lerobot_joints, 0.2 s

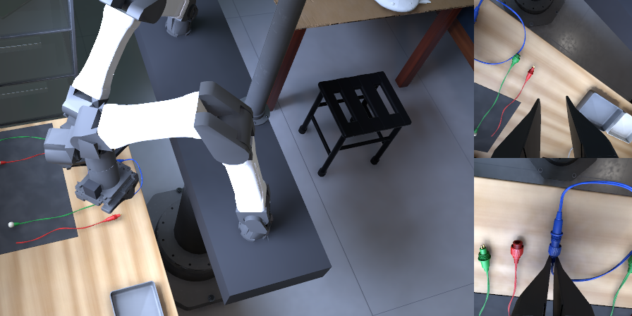R joints 45 49 86 43 94 44, 340 5 754, 7 -2 -100, -2 100 -2, 5. L joints 25 20 99 71 98 66, 319 163 901, -11 20 -97, -64 73 22, 34. Camera 488 735 2040, -32 -44 -84, -93 32 18
{"right_j1.pos": 44.7, "right_j2.pos": 49.3, "right_j3.pos": 85.8, "right_j4.pos": 42.7, "right_j5.pos": 93.7, "right_j6.pos": 43.5, "right_grip.pos": 6, "left_j1.pos": 24.5, "left_j2.pos": 20.2, "left_j3.pos": 98.7, "left_j4.pos": 71.4, "left_j5.pos": 97.7, "left_j6.pos": 66.2, "left_grip.pos": 45}

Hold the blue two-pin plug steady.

{"right_j1.pos": 44.7, "right_j2.pos": 49.3, "right_j3.pos": 85.8, "right_j4.pos": 42.6, "right_j5.pos": 93.7, "right_j6.pos": 43.4, "right_grip.pos": 28, "left_j1.pos": 24.5, "left_j2.pos": 20.2, "left_j3.pos": 98.7, "left_j4.pos": 71.4, "left_j5.pos": 97.7, "left_j6.pos": 66.2, "left_grip.pos": 45}
